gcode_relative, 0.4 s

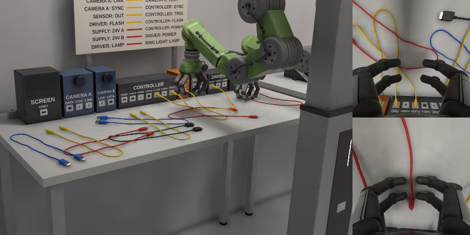R 477 -178 -2, -1 0 -100, -13 99 0, 16, tips 18 -16 131, 18 16 131, -18 16 131, -18 -17 130. L 427 195 85, 0 0 -100, 0 100 0, 40, tips 18 28 130, 18 -27 130, -18 -27 130, -18 27 130. Base. Camera -953 1305 551, 76 -57 -30, -60 -80 2

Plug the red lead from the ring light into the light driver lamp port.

T1 G91 G1 X2.7 Y2.3 Z-0.6 A0.0 B0.1 C-1.7 S15.9
T2 G91 G1 X0.0 Y0.0 Z0.0 A0.0 B0.0 C0.0 S39.9
